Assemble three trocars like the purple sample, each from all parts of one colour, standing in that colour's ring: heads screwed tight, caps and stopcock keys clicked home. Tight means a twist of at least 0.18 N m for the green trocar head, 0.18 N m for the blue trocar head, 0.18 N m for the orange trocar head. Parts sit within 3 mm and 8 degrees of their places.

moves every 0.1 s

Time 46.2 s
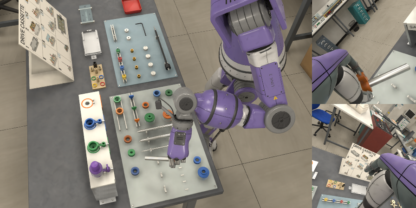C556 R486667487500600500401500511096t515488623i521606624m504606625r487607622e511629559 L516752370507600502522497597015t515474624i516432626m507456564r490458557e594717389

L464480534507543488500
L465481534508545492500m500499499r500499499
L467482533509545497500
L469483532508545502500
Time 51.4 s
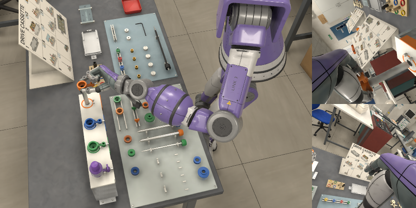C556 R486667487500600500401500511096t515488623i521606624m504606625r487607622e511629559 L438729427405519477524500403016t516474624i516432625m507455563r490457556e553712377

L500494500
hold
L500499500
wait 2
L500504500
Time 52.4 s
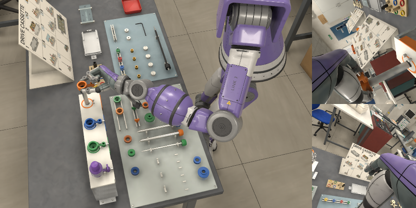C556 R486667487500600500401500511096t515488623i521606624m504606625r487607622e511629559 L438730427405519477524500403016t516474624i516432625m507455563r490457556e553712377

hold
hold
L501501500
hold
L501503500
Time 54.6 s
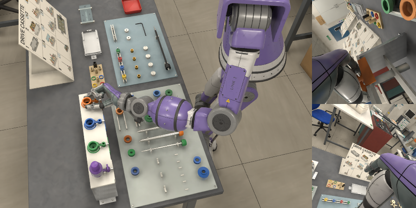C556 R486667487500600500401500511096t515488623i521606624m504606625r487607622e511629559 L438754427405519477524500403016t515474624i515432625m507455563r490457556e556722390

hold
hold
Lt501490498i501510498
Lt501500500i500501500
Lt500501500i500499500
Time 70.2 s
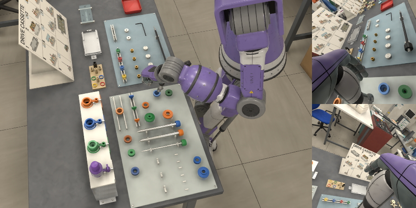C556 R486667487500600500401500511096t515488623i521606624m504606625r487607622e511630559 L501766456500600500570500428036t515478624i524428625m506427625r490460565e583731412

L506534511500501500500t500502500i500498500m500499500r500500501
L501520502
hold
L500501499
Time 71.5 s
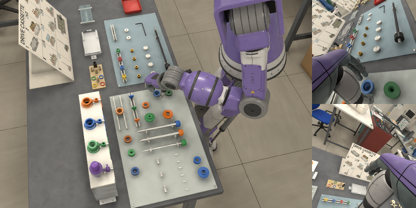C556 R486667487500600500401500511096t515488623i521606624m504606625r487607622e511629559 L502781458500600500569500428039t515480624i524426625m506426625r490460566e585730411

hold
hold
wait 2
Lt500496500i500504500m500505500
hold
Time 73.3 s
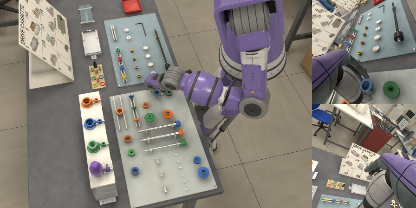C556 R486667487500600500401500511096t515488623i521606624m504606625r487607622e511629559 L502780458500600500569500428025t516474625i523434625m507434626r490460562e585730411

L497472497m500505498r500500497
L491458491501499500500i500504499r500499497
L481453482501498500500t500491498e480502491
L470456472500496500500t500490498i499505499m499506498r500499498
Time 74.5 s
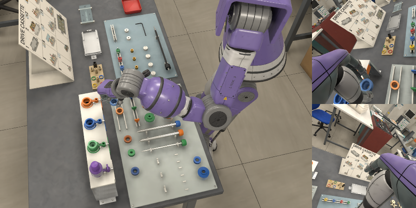C556 R486667487500600500401500511096t515488623i521606624m504606625r487607622e511629559 L461744419500600500583500445025t515474624i523434626m506435625r490457556e549725396

L452495459499495501500
L456500464499497500500
L464505471
L477509482
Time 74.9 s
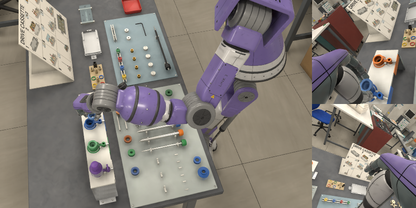C556 R486667487500600500401500511096t515488623i521606624m504606625r487607622e511629559 L444745405501600500585499448025t515474624i523434626m506435625r490457556e534717393

L489510492
L496506497
hold
hold
hold
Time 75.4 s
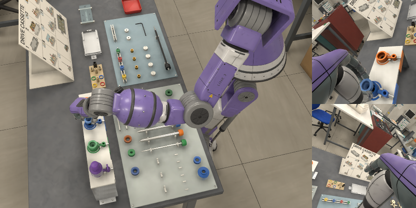C556 R486667487500600500401500511096t515488623i521606624m504606625r487607622e511629559 L442747403500600500585500448025t515474624i523434626m506435625r490457556e532716393

hold
L500501501
L500502502t499490498i500505498
L500504501
L500506501
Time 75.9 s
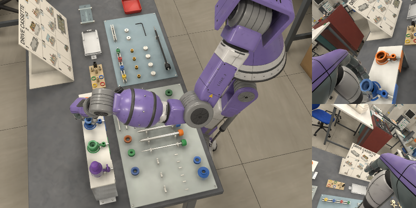C556 R486667487500600500401500511096t515488623i521606624m504606625r487607622e511629559 L442747404500600500585500448025t514474624i524434625m506435625r490457556e532717394

L500508500
L500508500
L500505500
hold
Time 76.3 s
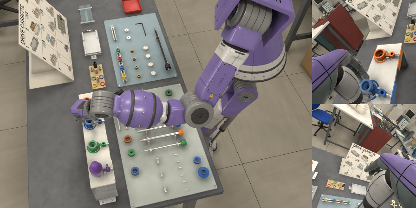C556 R486667487500600500401500511096t515488623i521606624m504606625r487607622e511629559 L442750404500600500585500448025t514474624i524435625m506435625r490457556e533717394

hold
hold
Lt502489497
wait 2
Lt500495499i500502500m500503499
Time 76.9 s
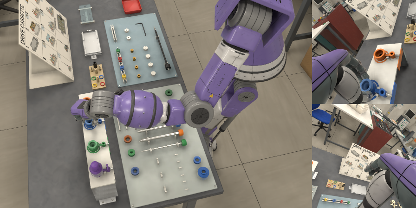C556 R486667487500600500401500511096t515488623i521606624m504606625r487607622e511629559 L442750404500600500585500448025t515474624i524434625m506435625r490457556e533717394

Lt499500500i500501500m500501500
Lt499501500i500499500m500499500
Lt500501500i500498500m500498500
Lt500502500i500497500m500497500
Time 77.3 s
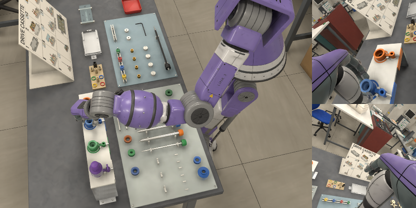C556 R486667487500600500401500511096t515488623i521606624m504606625r487607622e511629559 L442750404500600500585500448028t514476624i524434625m506434625r490457556e533717394

Lt500503500i500497500m500497500
Lt500504500i500495500m500494500r500501504
Lr500501505
Lt501502500i500497500r500501505
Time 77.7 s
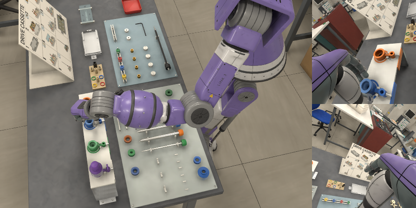C556 R486667487500600500401500511096t515488623i521606624m504606625r487607622e511629559 L442750404500600500585500448037t514480624i524428625m506428625r490458560e533717394

Lr500501505
L503494502r500501504
L508483506r500501503
L519479515e512507501
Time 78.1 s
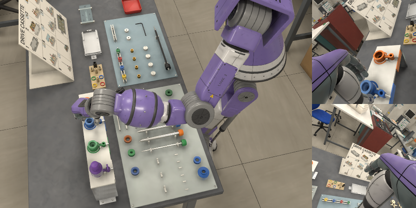C556 R486667487500600500401500511096t515488623i521606624m504606625r487607622e511629559 L443749404500600500585500448039t515480624i524427625m506427625r490459565e534717394

L534484528r500500501
L544497538
L545508544501500500500
L536523544
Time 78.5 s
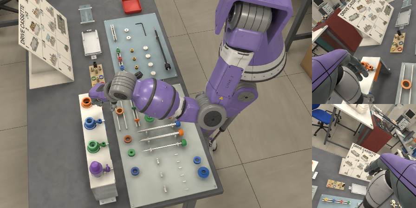C556 R486667487500600500401500511096t515488623i521606624m504606625r487607622e511629559 L459745419499600500585500448039t515480624i524427625m506427625r490460566e546724397

L521537541
L508549535
L502557528e514512525
L500552517
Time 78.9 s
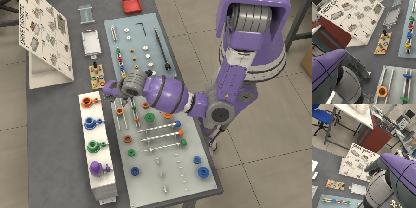C556 R486667487500600500401500511096t515488623i521606624m504606625r487607622e511629559 L464763433500600500585500448039t515480624i524427625m506427625r490460566e555730406

L500542508
L500527502
hold
L500503500
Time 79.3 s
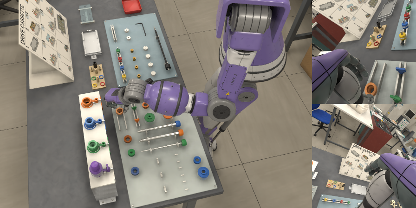C556 R486667487500600500401500511096t515488623i521606624m504606625r487607622e511629559 L465775436500600500585500448039t515480624i524427625m506427625r490460566e557731409

hold
hold
hold
L500506499
L500512499
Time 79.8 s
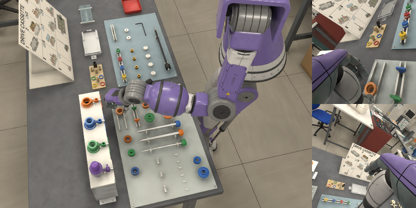C556 R486667487500600500401500511096t515488623i521606624m504606625r487607622e511629559 L464777435500600500585501448039t515480624i524427625m506427625r490460566e557731409

L500516499
L500514500
L500508500
L501504500
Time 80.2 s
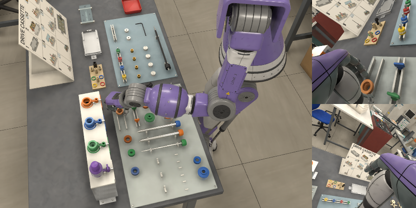C556 R486667487500600500401500511096t515488623i521606624m504606625r487607622e511629559 L464780435499600501585501448039t515481624i524428625m506427625r490460566e557732410

Li500498501
hold
Li500497501
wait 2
Lt500495500i500503501m500505500
hold
Lt499500500i500504500m501505500
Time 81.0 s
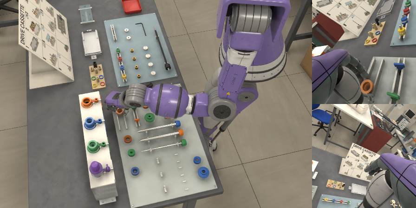C556 R486667487500600500401500511096t515488623i521606624m504606625r487607622e511629559 L464780435499600501585502448035t516480625i524429626m506430625r490460566e557732409

Lt499501500i500506500m501505500
Li500507500m500505500
Lm500505500
L502505499499500498500i500508499m500505500
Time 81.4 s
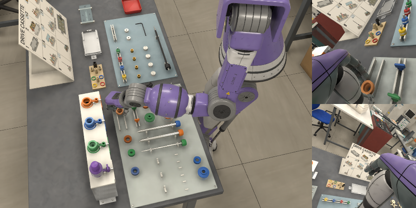C556 R486667487500600500401500511096t515488623i521606624m504606625r487607622e511629559 L464780436498600501586502448033t516481625i524431626m506436625r490460566e557732410

Li500509499m500505500
Li500509499m500506500
Li500507500m500500499
Li500506500
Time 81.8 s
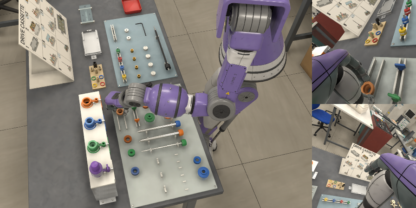C556 R486667487500600500401500511096t515488623i521606624m504606625r487607622e511629559 L464780436499600501586501448027t516482625i524440626m507439625r490460566e557732410

Lt500493499i499502499m500503499
Lt500489498i499503498m500506499r500500498
L502503499t501485498i498504498m499507499r500500497
L502497499r500500497
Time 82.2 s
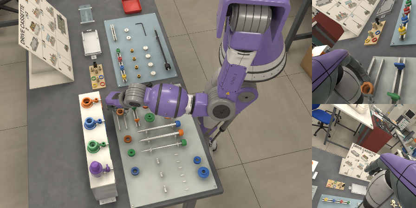C556 R486667487500600500401500511096t515488623i521606624m504606625r487607622e511629559 L464781435499600501586501448025t516480625i524441625m507440624r490459564e557732410

L502487499r500500497
L500470499i499506498m500508498r500500497
L499452500t500492498i500505498m500507497r500500497
L497440499r500500497e486496494
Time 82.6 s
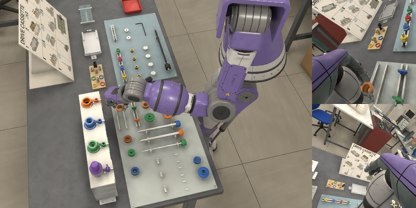C556 R486667487500600500401500511096t515488623i521606624m504606625r487607622e511629559 L464769435500600500586500448024t516479625i523441625m506440626r490459560e556731407

L494436498t500489498r500499497e478494495
L482442495t500487498
L464456489t500486498r500499498
L450472484i499504499r500499498
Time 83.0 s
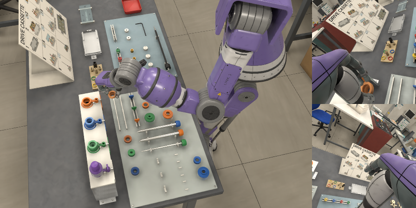C556 R486667487500600500401500511096t515488623i521606624m504606625r487607622e511629559 L457747433500600500586500448024t516479625i524441625m506440625r490458557e543727405

L445489483t500491498i499503499m500505498
L452501485t500490498i499504499m500506498r500499499
L469509490t500489498
L484509495t500487497i499505498m500507497
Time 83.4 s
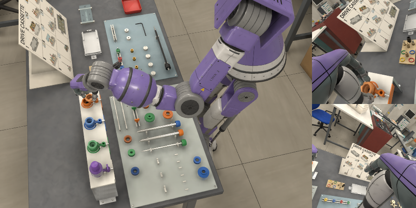C556 R486667487500600500401500511096t515488623i521606624m504606625r487607622e511629559 L439745427501600501585499448024t515479625i524441625m506440626r490457555e527719405

L495506499
L499502500t500489498i499504499
Lt500491498i499503499m499505498
hold
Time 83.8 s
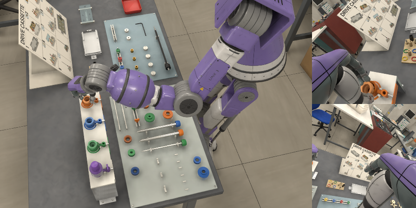C556 R486667487500600500401500511096t515488623i521606624m504606625r487607622e511629559 L437747426500600500585500448024t515479624i524441625m506440625r490457555e527719406

Lt500491499r500500501
hold
hold
L498500504496500504500
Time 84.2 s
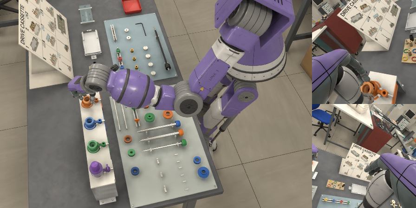C556 R486667487500600500401500511096t515488623i521606624m504606625r487607622e511629559 L437747426500600500586500448024t515480625i523441625m506440625r490457556e527719406

L497500507493500508500
L498500507494500507500
hold
hold
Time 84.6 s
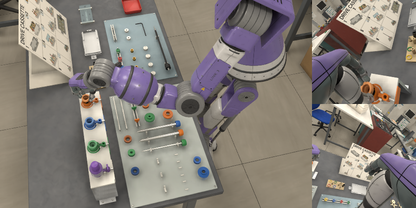C556 R486667487500600500401500511096t515488623i521606624m504606625r487607622e511629559 L436746428492599493585503448024t515480625i523441625m506440625r490457556e529721407

hold
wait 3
L500501499
L500503499
L500505499
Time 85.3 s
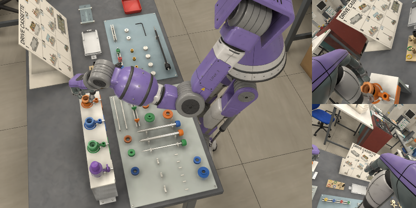C556 R486667487500600500401500511096t515488623i521606624m504606625r487607622e511629559 L436747428492599493585503448024t515480625i523441625m506440625r490457556e529721407

L500507500
L500507501
L500505501
L500502500
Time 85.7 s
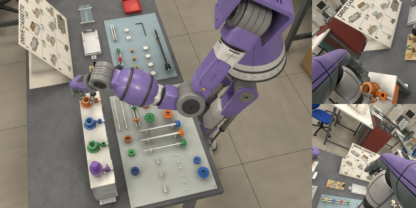C556 R486667487500600500401500511096t515488623i521606624m504606625r487607622e511629559 L436749428492599493585503448024t515480625i523441625m506440625r490457556e529721407

Lt499491498
hold
hold
Lt500495500i500501500m500503499
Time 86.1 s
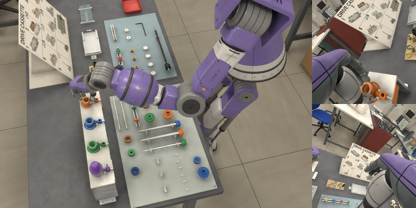C556 R486667487500600500401500511096t515488623i521606624m504606625r487607622e511629559 L436750428492599493585503448024t515480624i523441625m506440626r490457556e529721407

Lt501500500i500499500m500501500
Lt501501500m500499500
Lt500501500i500498500m500498500
Lt500502500i500498500m500497500
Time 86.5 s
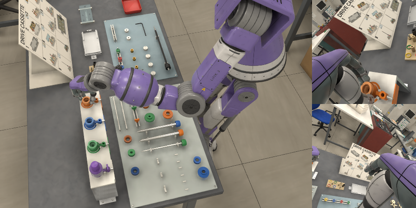C556 R486667487500600500401500511096t515488623i521606624m504606625r487607622e511629559 L436750428492599493585503448028t515481625i524439625m506438626r490457556e529721407

Lt500503500i500497500m500497500
Lt500505500i500488500m500489500r500501503
Lt500502500r500502506
Lt500498500r500502507
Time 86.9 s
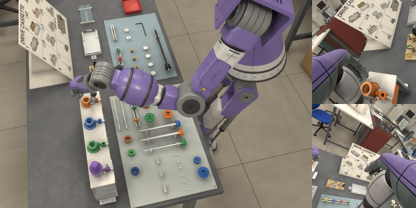C556 R486667487500600500401500511096t515488623i521606624m504606625r487607622e511629559 L436750428492599493585503448042t515485625i524428625m506428626r490459561e529721407

Lt500496500r500501505
L503494502t500496500r500501504
L508483506
L519478515500501500500
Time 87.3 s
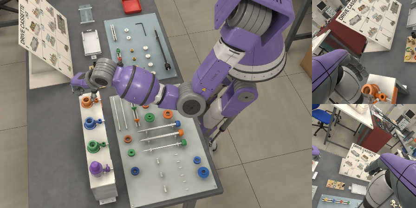C556 R486667487500600500401500511096t515488623i521606624m504606625r487607622e511629559 L438745430492599493585503448039t515481625i524427625m506426626r490460566e530722407

L534484527500503499500e516511506
L547493535500506498500e526515508
L553501536500509497500e531515506
L555507532501511497500e534513501
